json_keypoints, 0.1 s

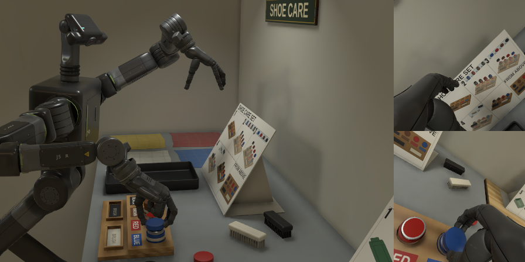R 359 -447 77, 0 3 -100, 100 -1 0, 42, tips 16 18 124, 24 74 125, 6 74 125, -10 43 56, -22 41 51. L 480 12 354, 0 0 -100, -100 0 0, 96, tips 15 12 123, 21 -106 124, 4 -106 125, -13 -107 122, -28 -104 102. Base. Camera 491 -1529 602, -2 97 -25, 100 2 0
{"right": {"points": [358.9, -451.6, 196.7, 328.1, -447.2, 76.8, 389.7, -447.8, 76.8], "thumb": [15.8, 17.8, 124.5], "index": [24.0, 74.4, 125.3], "middle": [6.2, 74.4, 125.2], "ring": [-10.2, 43.1, 55.7], "little": [-21.7, 41.4, 51.1]}, "left": {"points": [480.1, 12.2, 473.5, 422.0, 12.4, 353.6, 538.0, 12.4, 353.5], "thumb": [15.1, 12.0, 123.1], "index": [21.1, -105.7, 124.2], "middle": [4.0, -106.2, 125.3], "ring": [-12.5, -106.9, 121.6], "little": [-28.1, -104.4, 102.2]}, "base": [0.0, 0.0, 0.000]}

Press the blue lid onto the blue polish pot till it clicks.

{"right": {"points": [359.7, -451.8, 193.9, 336.2, -447.5, 73.9, 383.3, -447.9, 73.9], "thumb": [18.5, 54.7, 112.5], "index": [21.4, 53.5, 120.1], "middle": [5.7, 55.7, 119.0], "ring": [-10.4, 43.4, 55.3], "little": [-21.1, 40.7, 51.8]}, "left": {"points": [480.2, 12.2, 473.5, 422.0, 12.2, 353.6, 538.0, 12.3, 353.4]}, "base": [0.0, -0.1, 0.000]}
